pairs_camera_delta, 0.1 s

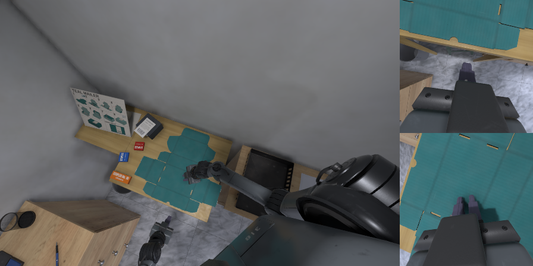R -82 260 938, -48 40 78, -19 -92 35, 15. L -164 461 854, 17 -12 98, 94 32 -12, 0. Base. Head -37 69. Camera 989, 0 -36 -93

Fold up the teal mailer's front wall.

R: position x=-4 y=+24 z=-4 rotation rx=-0.6 ry=+0.4 rz=-0.3 grip=+1 | L: position x=+0 y=+2 z=-1 rotation rx=-0.1 ry=+0.0 rz=+0.0 grip=+1 | base forward=+0 left=+0 turn_left=+0.0
